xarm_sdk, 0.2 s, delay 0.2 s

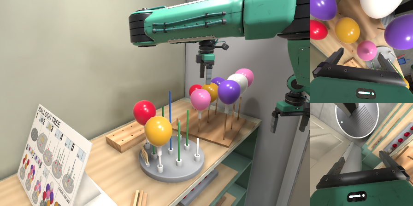R 202 -100 122, 0 0 -100, 50 87 0, 110. L 529 65 300, -1 1 -100, -86 50 1, 110. Base. Camera -136 722 569, 80 -45 -39, -51 -86 -5
right.set_servo_cartesian([202.4, -99.5, 121.9, -180.0, 0.2, 150.0])
right.set_gripper_position(850)
left.set_servo_cartesian([529.1, 65.3, 299.9, 179.2, 0.4, -120.2])
left.set_gripper_position(848)
base.move(0.0, 0.0, 0.0)

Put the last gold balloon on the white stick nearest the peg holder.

right.set_servo_cartesian([202.5, -99.9, 121.8, -180.0, 0.1, 150.0])
left.set_servo_cartesian([556.8, 0.5, 273.9, 179.7, 0.2, -119.0])
